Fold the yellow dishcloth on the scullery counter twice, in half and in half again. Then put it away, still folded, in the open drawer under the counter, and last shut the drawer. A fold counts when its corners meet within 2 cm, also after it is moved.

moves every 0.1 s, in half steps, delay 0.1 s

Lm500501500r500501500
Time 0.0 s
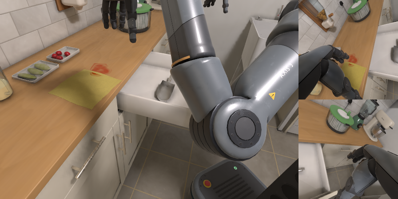C540 R576545467500600500455500589096t517487622i529606624m506607625r482607621e673514468 L484542371500600499545499411096t517513622i529394623m506393625r482393621e533553296

L491512504500494500500t500495502i499506501m500506500r501506500
L474532510500486500500t500489502i499511501m500512500r501512500
L455552518500478500500i499507501m500512500r501512500
L441570524500470500500i500505500m500505500r500505500
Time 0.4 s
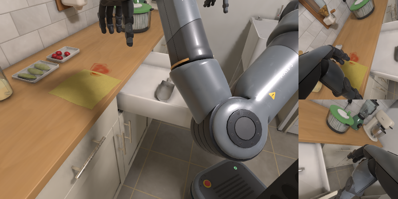C540 R576545467500600500455500589096t517487622i529606624m506607625r482607621e673514468 L479548373501600499554499416084t517503624i528403625m506404625r483404621e533554296

R500500500 L433580527500466500500t500497500i500504500m500503500r500503500
L431582528501464502500i500502500m500501500
L431580528501464502500t500488501i500506501m500505500
L431580528501464502500t499500500i500501500m500501500
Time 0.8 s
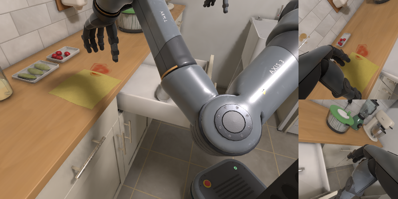C540 R576545467500600500455500589096t517487622i529606624m506607625r482607621e673514468 L466564378501600499571499430078t517500624i528406625m506406625r483407621e533554297

L431580528503464501500t500492500i500506500m500503500
L431582528503464503500t500504499i500498499m500499500
L441578524501468504500
L452570519501476502500m500498500
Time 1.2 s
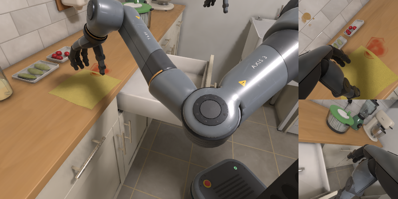C540 R576545467500600500455500589096t517487622i529606624m506607625r482607621e673514468 L451581383501600500587499451071t517496624i528410625m506408625r483407621e529556304

L465558514501482502500
L476548510501488502500
L485534506t500501500
hold
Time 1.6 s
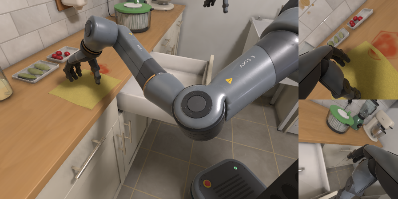C540 R576545467500600500455500589096t517487622i529606624m506607625r482607621e673514468 L445594386501600500592499461076t517499624i528407624m506407625r483407621e527559310

hold
hold
L500500500500498500500
hold
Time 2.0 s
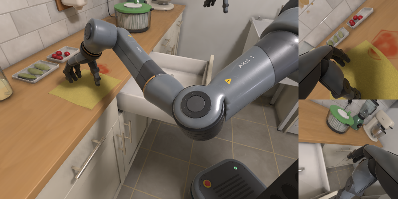C540 R576545467500600500455500589096t517487622i529606624m506607625r482607621e673514468 L444594386500600500592500461076t517500624i528407624m506407625r483407621e527560311

L500512500
L500530500
L500540500
L500540500
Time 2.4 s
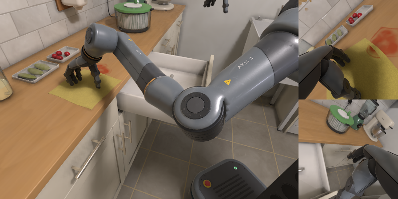C540 R576545467500600500455500589096t517487622i529606624m506607625r482607621e673514468 L444599386500600500593500462076t517500624i528407624m506407625r483407621e527561311

L502534499
hold
L502528488t501499500
L504526473
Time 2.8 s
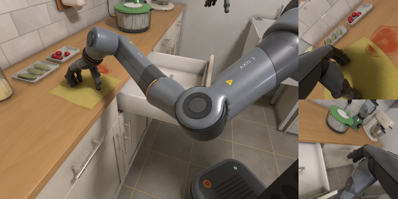C540 R577545467500600500455500589096t517487622i529606624m506607625r482607621e673514468 L444600386500600500592500462076t516499624i528407624m506406624r483407621e528562312

L507524454t501500500
L509524441t499501500m500501501
L509522436
L508522434500498500500t498501500m500502501
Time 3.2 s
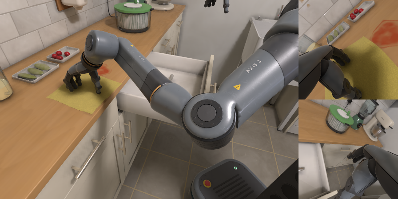C540 R577545468500600500455500589096t517487622i529606624m506607625r482607621e673514468 L446599378500600500593500462076t519499623i528407624m506405624r483407621e531562307

L506522435
L508522439499498498500t497501500m500502501
L508520449
L505520459t497500500
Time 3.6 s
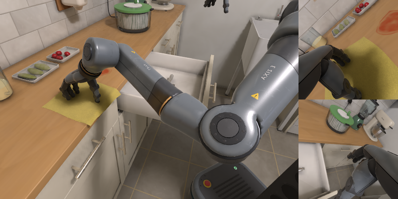C540 R577545467500600500455500589096t517487622i529606624m506607625r482607621e673514468 L447599366499600501593501463077t518500623i528407624m506406625r483407621e537562299

L503518471
hold
L500506494
L500494496
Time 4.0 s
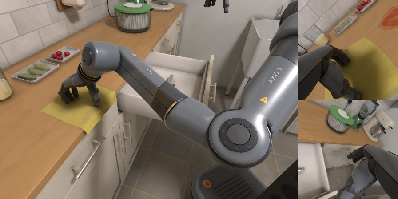C540 R577545467500600500455500589096t517487622i529606624m506607625r482607621e673514468 L448599362499600501593501463077t516500623i528407624m506407625r483407621e539561296

L500480496m500502500
L499466498t501500500
L503468501m500499499
L503484501
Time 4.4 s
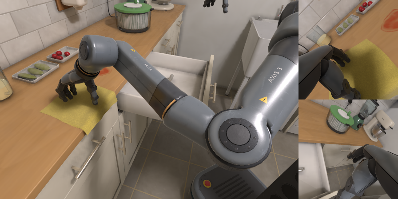C540 R576545467500600500455500589096t517487622i529606624m506607625r482607621e673514468 L448595361500600500593500464076t516500623i528407624m506409625r483407621e539560295

R500500500
hold
hold
L500500500
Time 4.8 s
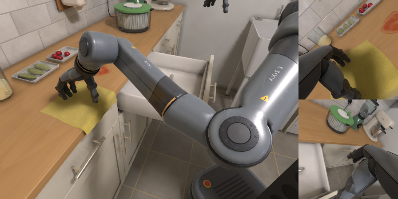C540 R576545467500600500455500589096t517487622i529606624m506607625r482607621e673514468 L448594361500600500593500463076t516500623i528407624m506407624r483407621e539560295

hold
L505498496501498504500t500494500i499506500m500505500r500505500
L510494483503498514500t500489500i499512500m500511500r501510500
L518490469507498523500t500488500i499513500m500512500r501512500
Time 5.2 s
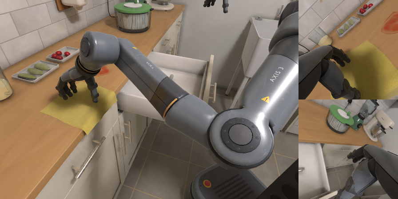C540 R576545468500600500455500589096t517487622i529606624m506607625r482607621e673513468 L449593360496600501593505464066t516495624i527413624m506412624r484412621e541561293

L523488461512500530500t500493500i500501500m500507500r501507500
L527490455513500533500t501492500i500504500m500502500r501506500
L529494448513498533500t500501500i500502500m500501500r500501500
L531498442513498533500t500497500i500505500m500504500r500503500
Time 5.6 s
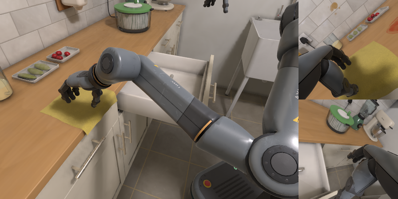C540 R576545467500600500455500589096t517487622i529606624m506607625r482607621e673513468 L453591352475596509590526466051t517486624i527419625m506419624r484420621e555566288

L530500441514498535500t500491499i500505500
L531504442514498535500t500499500i500501500m500501500
L532508444513498533500t500496500i500503500m500502500r500501500
L527514450512498534500t500503500i500499500m500501500
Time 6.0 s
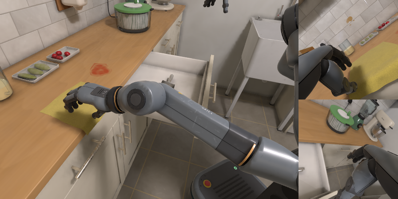C540 R576545467500600500455500589096t517487622i529606624m506607625r482607621e673513468 L459590340451586517580552471043t517482623i526423625m506422624r485422621e578573286

L520526460512498534500t500501500
L514538471513498533500i500499500
L510550481514498535500
L504554490513498533500
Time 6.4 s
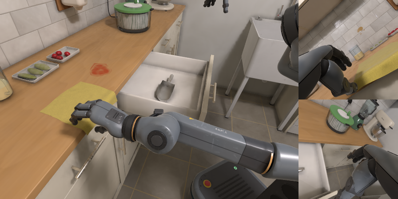C540 R576545467500600500455500589096t517487622i529606624m506607625r482607621e673513468 L462596332431568523564573477044t517483623i526423625m506423624r485422621e595579295

L501552497512498530500
L492540501510498524500
L479524506506498515500
L470510510
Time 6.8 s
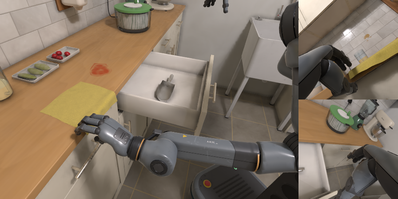C540 R576545467500600500455500589096t517487622i529606624m506607625r482607621e673513468 L461605332418551527548586484044t517483623i526423625m506423624r485422621e598586307

L466502512
L471498509
hold
hold
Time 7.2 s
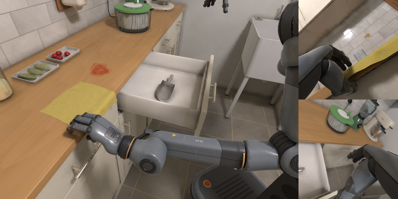C540 R576545467500600500455500589096t517487622i529606624m506607625r482607621e673513468 L455606334418550527548587485044t517483623i526423625m506423624r485422621e591589309

hold
hold
L500498500t500498500i500502500m500502500r500502500
L502494499t500495500i500505500m500505500r500505500
L504494499r500505500
